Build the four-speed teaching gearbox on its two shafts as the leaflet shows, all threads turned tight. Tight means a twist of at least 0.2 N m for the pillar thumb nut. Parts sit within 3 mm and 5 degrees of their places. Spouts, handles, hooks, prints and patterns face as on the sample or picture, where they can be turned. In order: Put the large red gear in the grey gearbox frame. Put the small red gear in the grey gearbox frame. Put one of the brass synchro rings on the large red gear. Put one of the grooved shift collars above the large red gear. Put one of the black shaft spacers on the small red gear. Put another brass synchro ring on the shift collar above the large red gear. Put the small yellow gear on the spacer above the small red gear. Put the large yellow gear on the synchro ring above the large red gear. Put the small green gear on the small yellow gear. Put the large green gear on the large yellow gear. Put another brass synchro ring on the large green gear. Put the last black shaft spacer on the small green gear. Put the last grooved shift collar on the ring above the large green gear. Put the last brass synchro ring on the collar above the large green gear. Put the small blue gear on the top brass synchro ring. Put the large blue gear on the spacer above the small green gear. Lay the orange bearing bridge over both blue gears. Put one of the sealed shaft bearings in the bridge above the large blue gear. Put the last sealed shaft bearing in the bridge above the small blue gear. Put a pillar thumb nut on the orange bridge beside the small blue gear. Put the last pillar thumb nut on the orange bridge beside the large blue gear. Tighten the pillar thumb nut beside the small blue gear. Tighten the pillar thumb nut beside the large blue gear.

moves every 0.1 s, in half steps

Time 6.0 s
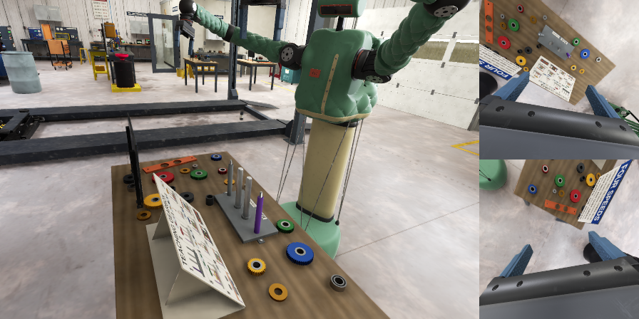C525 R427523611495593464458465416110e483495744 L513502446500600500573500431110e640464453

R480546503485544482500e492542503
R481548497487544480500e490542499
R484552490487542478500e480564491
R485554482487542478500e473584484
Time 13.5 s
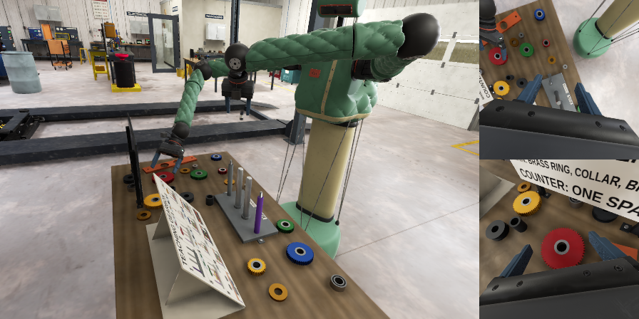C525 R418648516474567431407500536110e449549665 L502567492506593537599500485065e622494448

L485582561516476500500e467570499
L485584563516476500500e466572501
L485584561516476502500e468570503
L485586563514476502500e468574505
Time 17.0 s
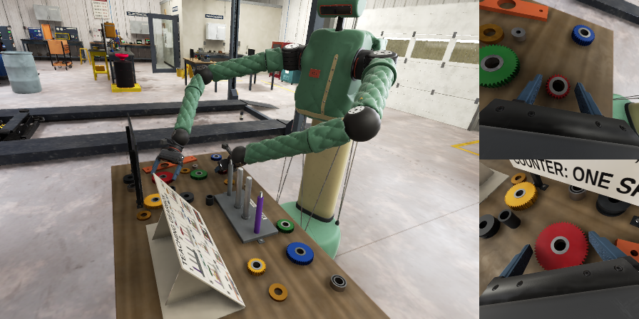C525 R417657514474567431407500536110e450555662 L486657543461567563585500553065e607558457

L502510502e497526510
R504500501 Le497520508
hold
R502496500500500500475 L502496500500500500465
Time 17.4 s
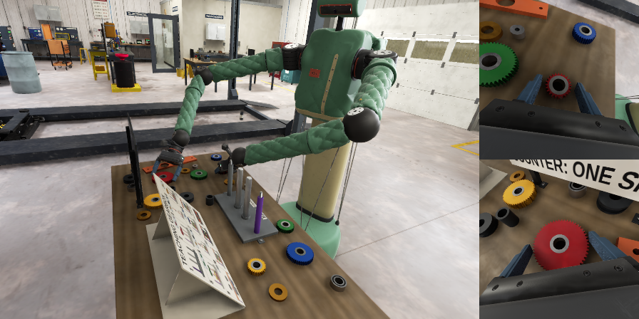C525 R418658515474567431407500536110e450556662 L486658543461567563585500553065e607560457

hold
hold
R504498501
hold
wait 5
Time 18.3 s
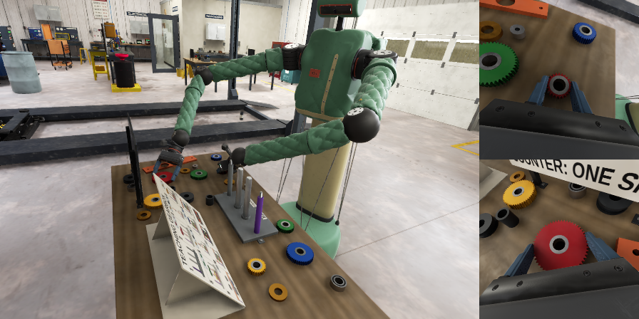C525 R417657514474567431407500536098e450556661 L486658543461567563585500553042e607560457

L502494500
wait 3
L502484500
L502470500
L502446498500494500500
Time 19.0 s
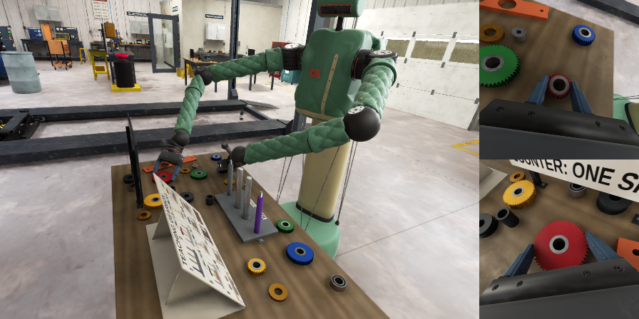C525 R417657514474567431407500536098e450556662 L486655542461567563585500553042e607558457

L501428496502488502500
L497416490505478503500
L496414486505470505500
L493416483505466505500
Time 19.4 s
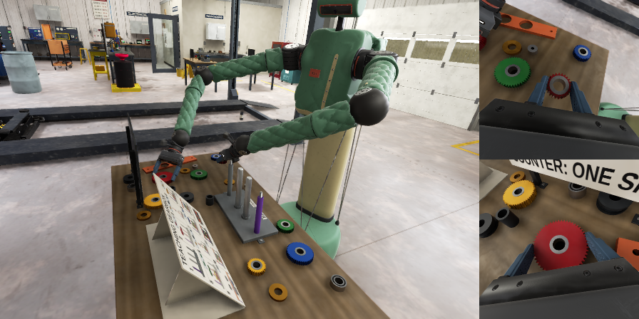C525 R417657514474567431407500536098e450556662 L485642541452565559578500563042e607539453

L493418479507466507500
L496416472507470509500
L499410462508474511500
R504498501500500500500 L498418460508486511500
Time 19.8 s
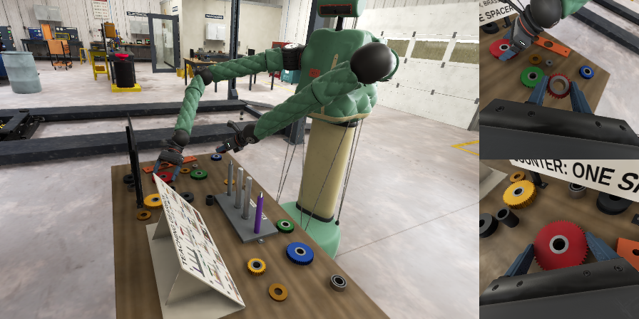C525 R417657515474567430407500536098e450556661 L483622534434558548559500581042e602508455

L503442465507500509500
Re499500480 L504456461507506509500e621668440
L504458457508510511500e625694454
R504498499 L507464452505512509500e608690476
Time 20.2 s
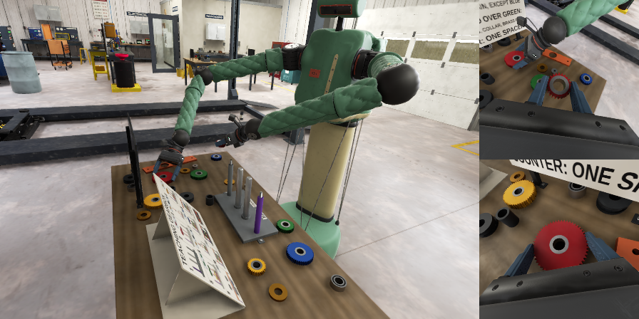C525 R417657515473567430407500536098e450556662 L483612525432552552561500579042e622528445

L510464456505516507500e584660494
L510466456505516505500e555624506
L512456446502512502500e539562502
L517446425495506497500e529502494
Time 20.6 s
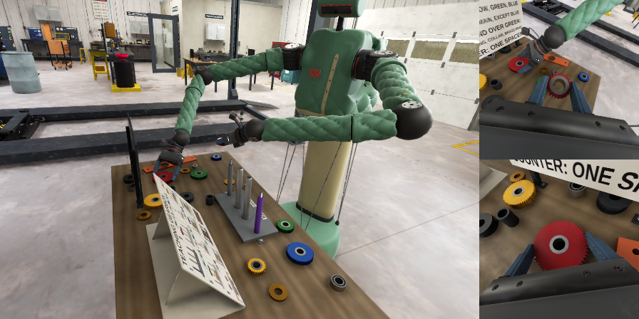C525 R417657515474567431407500536098e450556662 L485605514437548561569499572042e638550443

L522438414488496490500
L526440411486486484500
L528440415485478482500
L530446417485474480500
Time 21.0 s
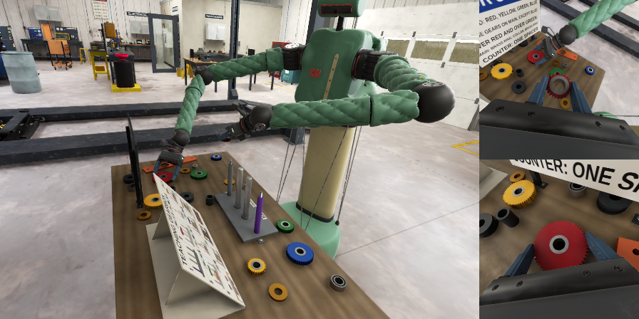C525 R417657515473567431407500536098e450556662 L490594496438560551563500578042e644531439

L531452419487470482500
L533460420490466485500e516402500
L534474426495464493500e517418504
L531488437498464500500
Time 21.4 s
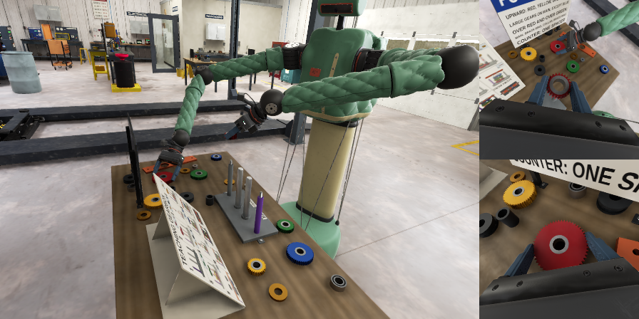C525 R417657514473567430407500536098e450556661 L496586479435569531543500590042e650507438

L527506448501466504500
L525508460501468504500e497456507
L524518472500470502500e496488503
L523524478500470502500e511538492
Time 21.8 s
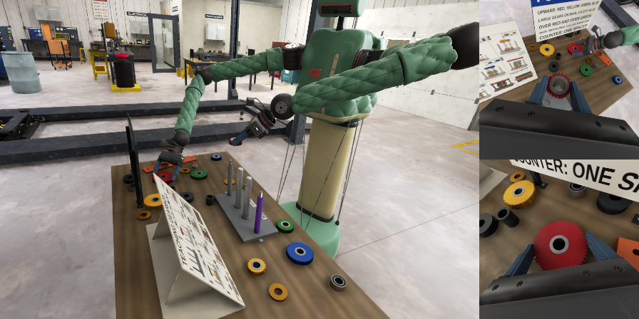C525 R417657515473567430407500536098e450556662 L500588470428568515521501598042e653496439

L524532482500468502500e522584485
L524538482500468502500e518596487
L524548484500466502500e511602492
L518554487500472500500e501592496
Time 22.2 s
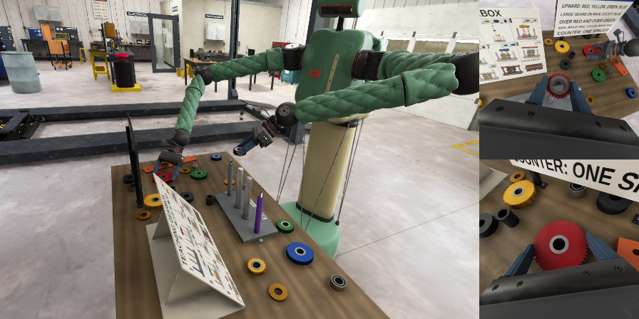C525 R418657515473567430407500536098e450557662 L505598466426567498497500600042e660515437

Re501500478 L511548494500482500500e494568499
L508536497e488544502
L506528501500496502500e486530500
L504512501
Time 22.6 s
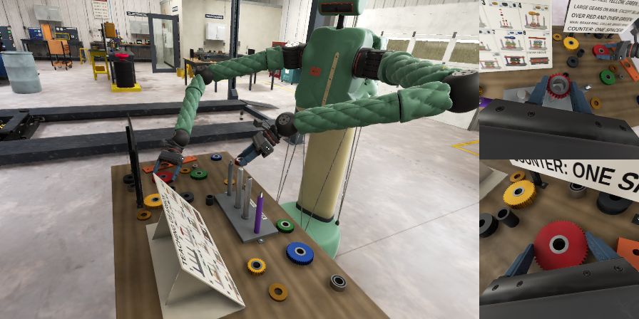C525 R417657514473567430407500536098e450556661 L506606464426567491488500599042e661525436

L505506503500500500500
hold
hold
hold
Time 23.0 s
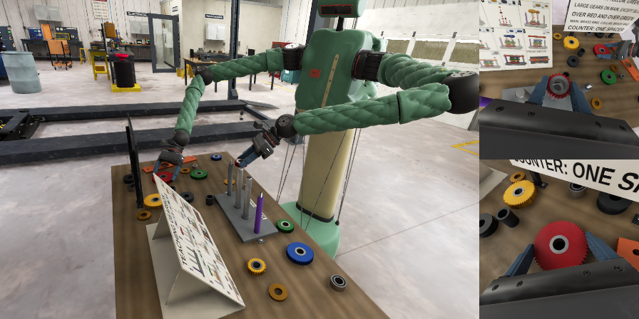C525 R417657514473567430407500536098e450557662 L506607464426567491488500599042e661526436

hold
L502498500
L502502500
L504506499
L504506499
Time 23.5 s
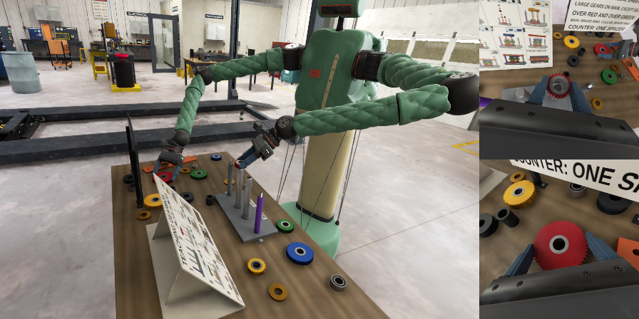C525 R417657514473567430407500536098e450556662 L506608464426567491488500599042e661526436

L504506499500498502500
L502508502
L504510501
L502508500
